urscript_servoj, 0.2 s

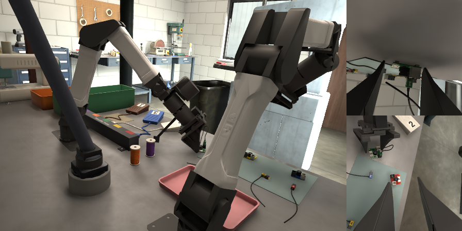R joints -1 27 62 83 43 52, 441 -158 233, 10 73 -68, 74 41 54, 38. L joints 44 17 121 -5 85 -5, 380 -19 11, 46 -56 -69, 77 64 0, 54. Camera -216 -507 367, 66 68 -31, 73 -67 8
servoj([-0.0152, 0.4718, 1.0899, 1.4551, 0.7576, 0.9148]) # right
rq_move(127) # right
servoj([0.7612, 0.3003, 2.1176, -0.0850, 1.4867, -0.0841]) # left
rq_move(72) # left

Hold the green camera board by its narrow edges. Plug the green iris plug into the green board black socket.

servoj([0.7612, 0.2246, 2.1572, -0.0423, 1.4844, -0.0841]) # left
